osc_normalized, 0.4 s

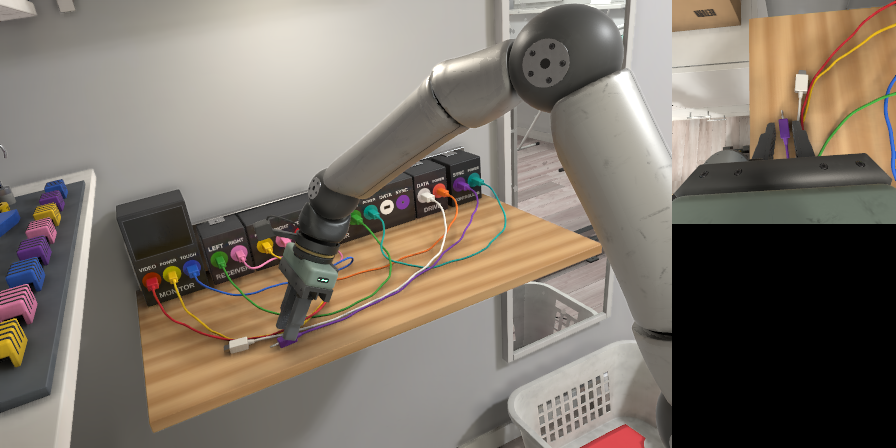R 569 139 30, 16 48 -86, 95 -31 0, 24. Base. Camera -17 473 482, 72 -57 -40, -66 -73 -15

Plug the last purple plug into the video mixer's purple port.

[-0.001, -0.002, -0.050, 0.000, 0.000, 0.011, 0.57, 0.000, 0.000, 0.000]
